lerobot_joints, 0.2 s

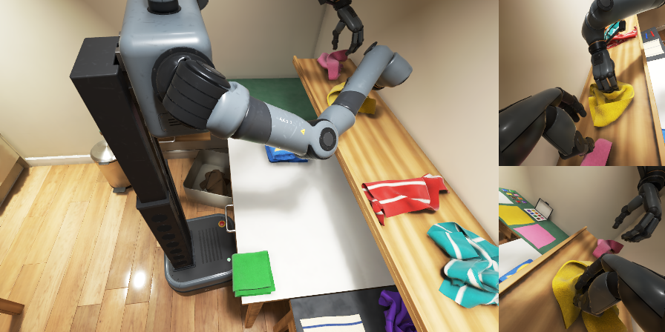R joints 57 16 -31 70 72 -79 -43, 641 39 1199, 0 7 -100, 8 99 7, 8, tips 17 35 123, 25 59 125, 6 59 124, -14 60 121. L joints 99 68 -98 81 132 -50 -36, 674 222 1311, 0 0 -100, -56 83 0, 40, tips 17 -19 123, 26 -75 124, 6 -75 124, -15 -75 121. Torso joints 912. Base. Camera 73 -602 1721, 19 61 -77, 97 -24 5
{"right_j1.pos": 56.5, "right_j2.pos": 16.1, "right_j3.pos": -31.1, "right_j4.pos": 69.7, "right_j5.pos": 72.2, "right_j6.pos": -78.9, "right_j7.pos": -43.5, "right_grip.pos": 8, "right_thumb_x.pos": 17.1, "right_thumb_y.pos": 34.7, "right_thumb_z.pos": 123.3, "right_index_x.pos": 24.6, "right_index_y.pos": 58.8, "right_index_z.pos": 124.9, "right_middle_x.pos": 5.6, "right_middle_y.pos": 59.0, "right_middle_z.pos": 124.1, "right_ring_x.pos": -13.7, "right_ring_y.pos": 59.9, "right_ring_z.pos": 121.0, "left_j1.pos": 99.2, "left_j2.pos": 67.9, "left_j3.pos": -97.9, "left_j4.pos": 80.7, "left_j5.pos": 132.2, "left_j6.pos": -50.0, "left_j7.pos": -36.3, "left_grip.pos": 41, "left_thumb_x.pos": 17.2, "left_thumb_y.pos": -18.8, "left_thumb_z.pos": 123.3, "left_index_x.pos": 26.1, "left_index_y.pos": -74.6, "left_index_z.pos": 124.4, "left_middle_x.pos": 5.6, "left_middle_y.pos": -75.4, "left_middle_z.pos": 124.3, "left_ring_x.pos": -15.1, "left_ring_y.pos": -75.2, "left_ring_z.pos": 121.2, "t1.pos": 911.8, "forward.pos": 0.0, "left.pos": 0.0, "turn_left.pos": 0.0}

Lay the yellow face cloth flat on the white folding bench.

{"right_j1.pos": 56.3, "right_j2.pos": 16.1, "right_j3.pos": -30.9, "right_j4.pos": 70.0, "right_j5.pos": 72.2, "right_j6.pos": -78.7, "right_j7.pos": -43.2, "right_grip.pos": 12, "right_thumb_x.pos": 17.0, "right_thumb_y.pos": 30.7, "right_thumb_z.pos": 123.8, "right_index_x.pos": 25.0, "right_index_y.pos": 62.8, "right_index_z.pos": 124.4, "right_middle_x.pos": 5.6, "right_middle_y.pos": 63.0, "right_middle_z.pos": 124.6, "right_ring_x.pos": -14.1, "right_ring_y.pos": 62.9, "right_ring_z.pos": 120.9, "left_j1.pos": 99.3, "left_j2.pos": 67.9, "left_j3.pos": -98.0, "left_j4.pos": 80.8, "left_j5.pos": 132.2, "left_j6.pos": -50.0, "left_j7.pos": -36.2, "left_grip.pos": 41, "left_thumb_x.pos": 17.2, "left_thumb_y.pos": -18.5, "left_thumb_z.pos": 123.4, "left_index_x.pos": 26.0, "left_index_y.pos": -74.8, "left_index_z.pos": 124.4, "left_middle_x.pos": 5.6, "left_middle_y.pos": -75.5, "left_middle_z.pos": 124.3, "left_ring_x.pos": -15.5, "left_ring_y.pos": -75.0, "left_ring_z.pos": 121.2, "t1.pos": 911.8, "forward.pos": 0.0, "left.pos": 0.0, "turn_left.pos": 0.0}
